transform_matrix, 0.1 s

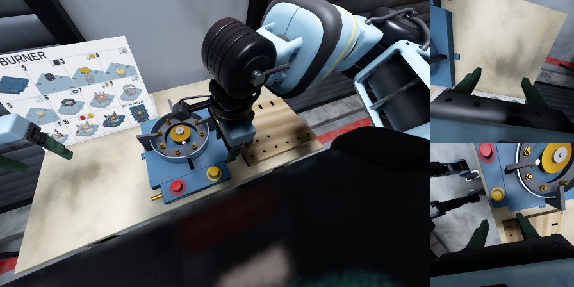R 346 -119 148, 1 0 -100, 100 -1 1, 60. L 479 303 136, 0 0 -100, 1 100 0, 87. Base. Head -22 58. Camera 184 -26 453, 49 -20 -85, -37 -93 0
right matrix: 0.005 1.000 0.008 0.346 1.000 -0.005 0.000 -0.119 0.001 0.008 -1.000 0.148; gripper: 0.060
left matrix: -1.000 0.007 -0.003 0.479 0.007 1.000 -0.003 0.303 0.003 -0.003 -1.000 0.136; gripper: 0.087
base: 0.000 0.000 0.000
head: -0.384 1.011

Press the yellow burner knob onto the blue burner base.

right matrix: 0.005 1.000 0.004 0.348 1.000 -0.005 -0.002 -0.129 -0.002 0.004 -1.000 0.160
head: -0.382 1.011
